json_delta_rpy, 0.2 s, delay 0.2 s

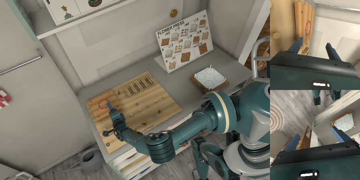R 286 -205 321, 0 0 -100, 0 100 0, 110. L 274 699 105, 91 33 -26, 27 2 96, 80. Base. Camera -301 538 980, 62 0 -79, -15 -98 -12

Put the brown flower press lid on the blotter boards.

{"left": {"position": {"x": 0.6, "y": 2.3, "z": -9.7}}}
